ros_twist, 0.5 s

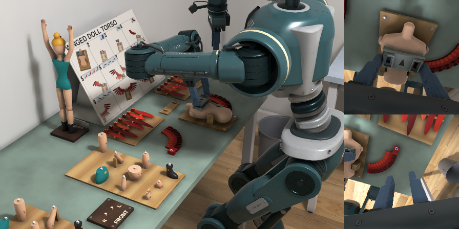R 334 -188 198, 0 0 -100, 53 -85 0, 27. L 299 -9 78, -27 -1 -96, -1 -100 1, 70. Base. Camera -338 1396 909, 41 -76 -50, -88 -47 1

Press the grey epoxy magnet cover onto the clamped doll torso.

right_twist: {linear: {x: 0.000, y: 0.000, z: 0.000}, angular: {x: 0.00, y: 0.00, z: 0.00}}
right_gripper: {position: 0.027}
left_twist: {linear: {x: 0.000, y: 0.001, z: 0.025}, angular: {x: 0.00, y: 0.00, z: 0.00}}
left_gripper: {position: 0.060}
cmd_vel: {linear: {x: 0.000, y: 0.000}, angular: {z: 0.000}}
